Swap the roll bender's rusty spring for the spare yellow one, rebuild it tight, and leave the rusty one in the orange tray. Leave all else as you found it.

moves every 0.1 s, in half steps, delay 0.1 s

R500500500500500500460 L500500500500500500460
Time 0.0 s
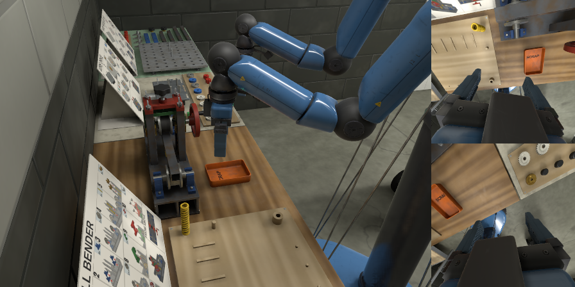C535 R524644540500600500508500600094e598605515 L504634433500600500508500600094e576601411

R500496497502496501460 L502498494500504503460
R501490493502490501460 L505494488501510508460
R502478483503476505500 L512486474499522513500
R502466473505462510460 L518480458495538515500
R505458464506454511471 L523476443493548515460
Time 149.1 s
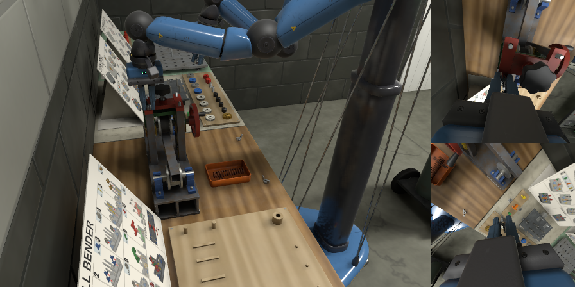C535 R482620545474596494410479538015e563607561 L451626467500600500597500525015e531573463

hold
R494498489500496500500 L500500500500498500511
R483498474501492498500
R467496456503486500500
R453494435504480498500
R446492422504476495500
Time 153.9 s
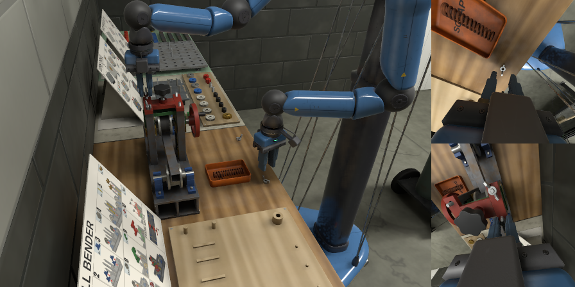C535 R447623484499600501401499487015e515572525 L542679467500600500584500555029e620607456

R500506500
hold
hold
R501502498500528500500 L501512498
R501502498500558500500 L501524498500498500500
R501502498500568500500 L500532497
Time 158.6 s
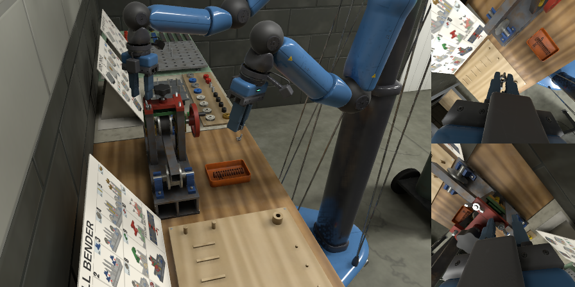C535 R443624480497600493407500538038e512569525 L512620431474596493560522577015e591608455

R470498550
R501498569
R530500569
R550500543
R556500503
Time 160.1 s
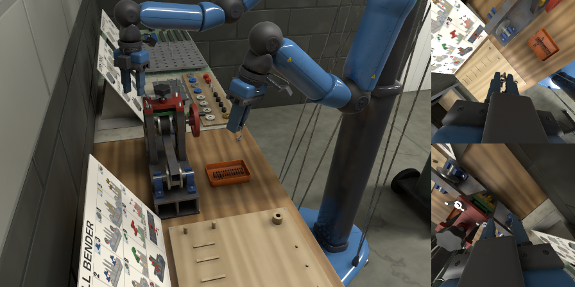C535 R438624490497600492407500538038e511571530 L511621431474596493560522577015e591608455

R545502473
R516502439
R499500443
R496500470500500500488
R501504493503500500500
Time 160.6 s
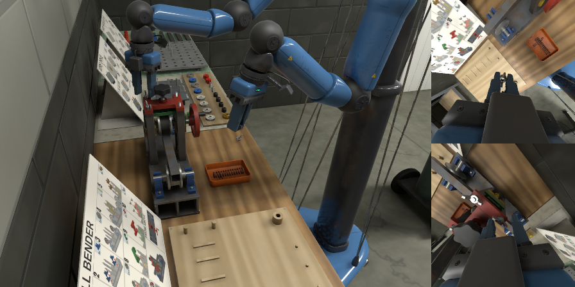C535 R445624484497600493407500538038e515574528 L512620431474596493560522577015e591608455

R505504504507500498500
R508504507508500497500
R508504507510500498500
R506504505507500498500
R503502500503500500474
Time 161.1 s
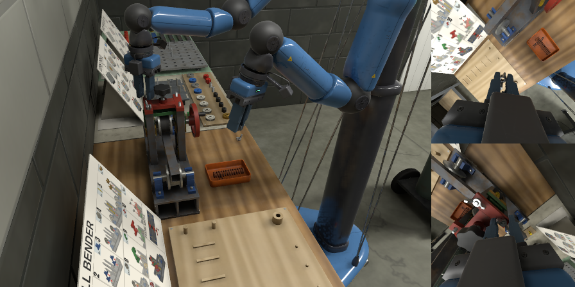C535 R446625484499600499407499538026e515572526 L512620431474596493560522577015e591608455

hold
hold
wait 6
L500500497
hold
hold
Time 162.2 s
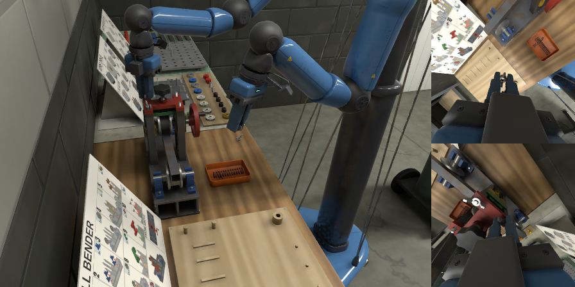C535 R447626484499600500407499537015e515572525 L512621431474596493560522577015e591608455

R500500500500524500500
R500500500500548500500
R501500498500554500500
R501500498500556500500
R501500498500556500500
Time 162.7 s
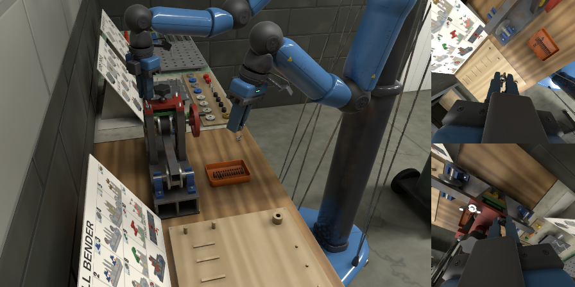C535 R446626484499600501421499561015e515572525 L512621431474596493560522577015e591608455

R501500498500556500500
R501500498497558500500
R501500498497556500500
R501500498500488500500
hold
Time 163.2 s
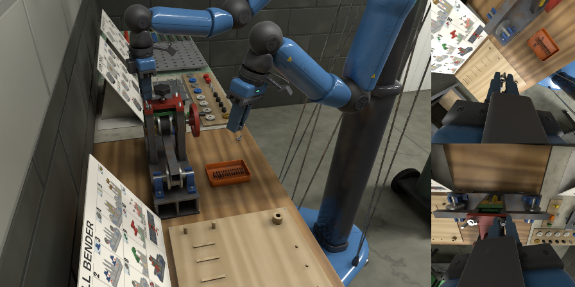C535 R446626484500600501459499591015e515572525 L511621431474596493560522577015e591608455

hold
hold
hold
R500500500500498500511
hold
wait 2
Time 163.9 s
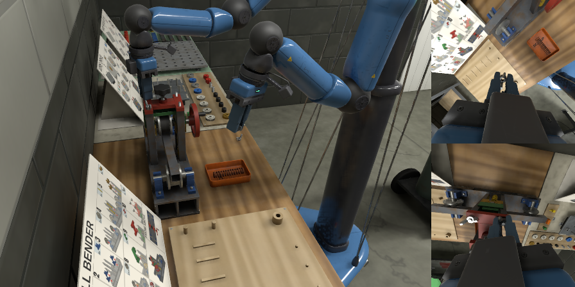C535 R447626484499600501447499585015e515572525 L512621431474596493560522577015e591608455

hold
R500498500
R500494500
R500480500
R500466506 L500498503
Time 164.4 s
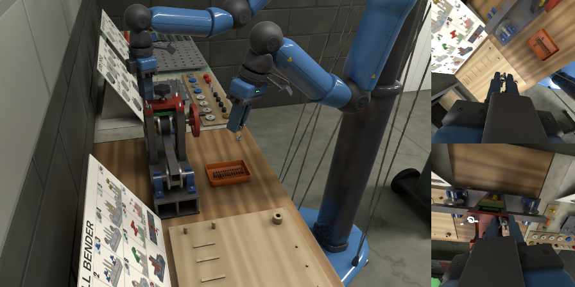C535 R447625484500600501447499585026e515572525 L511621430474596493560522577015e591608455

R505462525 L495498515500496500500
R515468550 L487498534502492501500
R530486582500498500500 L476496561503486503500
R547506599499494502503 L466492585506480502500
R569528592495490506500 L462490599510478504500
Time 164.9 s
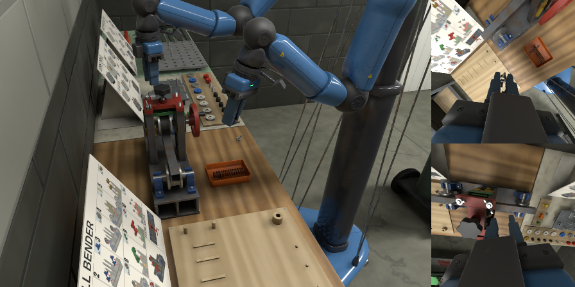C535 R451618497499600500446499584026e518579531 L507620440474596492553521582015e590607456

R587544573494488510500 L459490605513476503500
R599556554498486506500 L459492605516476503500
R602560541503484500500 L458492604520476501500
R603562537504482495500 L450492600521478497500
R602562538505484491500 L438494592518480492500
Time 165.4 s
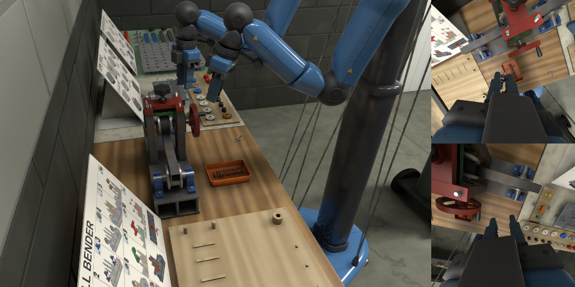C535 R476631514494600497435498576029e544601547 L496618469473596499532510594015e579605461

R601562540505486491500 L421498579512480486500
R598566540504486493500 L408500563506484481500
R592572537502486494500 L408500548501488477500
R587580534501490498500 L420502534498490475500
R579588528500494500500 L452510519497494479500
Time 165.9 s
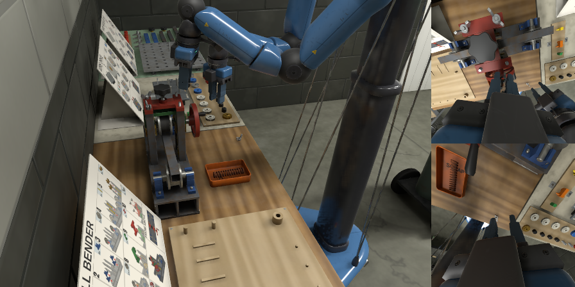C535 R503650524500600500425500566029e570608560 L473618488491600502517500599015e554593470

R573594526 L479514506498498487500
R565594522 L494510498500500494500
R557586520
R539564516
R523540510 L500500500
